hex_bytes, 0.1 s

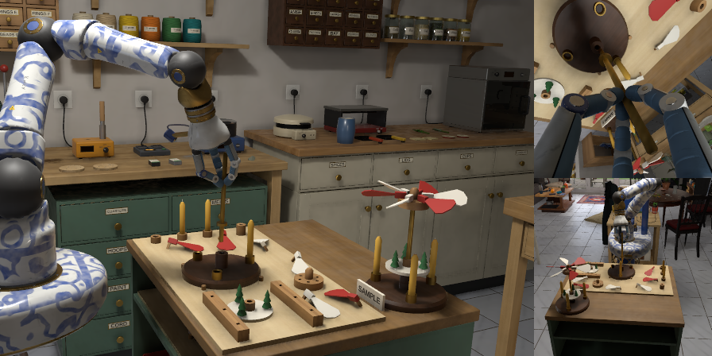R -85 293 1267, 28 93 25, 72 -37 59, 4, tips 0 -8 145, 10 6 146, -9 5 146. Base. Camera 519, 1 22 98, 100 -4 0

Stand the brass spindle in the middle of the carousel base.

7F97E982F800800800FFF8007F680C80080080080E811800800800800
